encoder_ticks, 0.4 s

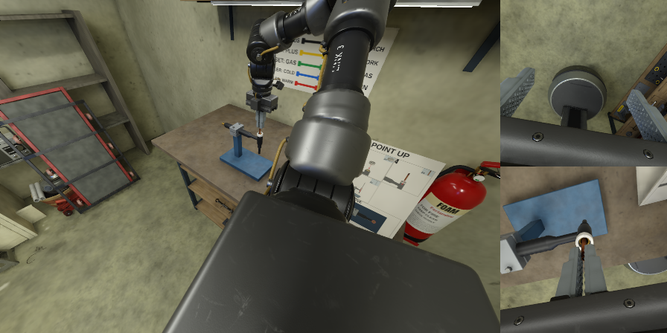R joints 3 130 -31 104 -55 32 28, 300 -661 1090, 1 -1 -100, -96 27 -1, 5. L joints 119 -3 -127 60 -72 44 150, 627 86 1104, 0 0 -100, 0 -100 0, 110. Torso joints 743. Base. Head -66 43. Camera 84 -76 1444, 30 -67 -68, -91 -41 0
2084,3526,1701,3229,1426,2413,2363,5,3407,2012,605,2725,1228,2552,3756,110,743,0,0,2048,1298,2538

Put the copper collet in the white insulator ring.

2084,3512,1696,3234,1430,2395,2367,0,3407,2012,605,2725,1228,2552,3756,110,743,0,0,2048,1299,2538
